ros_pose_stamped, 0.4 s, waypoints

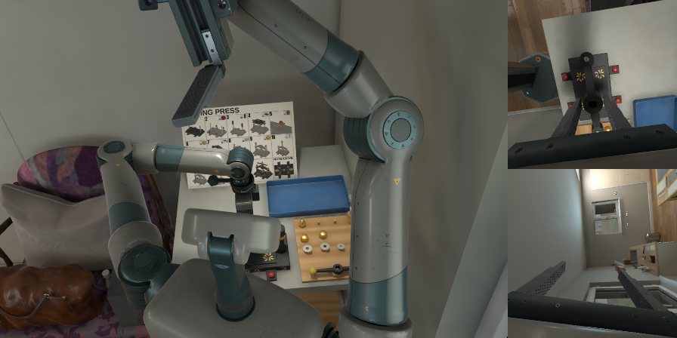R -4 -7 1904, -93 -35 8, 1 -25 -97, 128. L 504 276 1006, 0 0 -100, 84 54 0, 52. Base. Camera -316 -307 2119, 63 41 -66, 49 -87 -7
right_pose: {position: {x: -0.0037, y: -0.0071, z: 1.9036}, orientation: {x: -0.447, y: -0.508, z: 0.651, w: 0.344}}
right_gripper: {position: 0.1280}
left_pose: {position: {x: 0.5037, y: 0.2761, z: 1.0056}, orientation: {x: 0.481, y: 0.877, z: 0.001, w: 0.002}}
left_gripper: {position: 0.0518}
base: {forward: 0.0000, left: 0.0000, turn_left: 0.000}

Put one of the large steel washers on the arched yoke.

right_pose: {position: {x: -0.0022, y: -0.0056, z: 1.9036}, orientation: {x: -0.446, y: -0.508, z: 0.651, w: 0.344}}
left_pose: {position: {x: 0.5194, y: 0.2505, z: 1.0419}, orientation: {x: 0.537, y: 0.844, z: -0.001, w: 0.001}}
base: {forward: 0.0002, left: -0.0001, turn_left: 0.000}
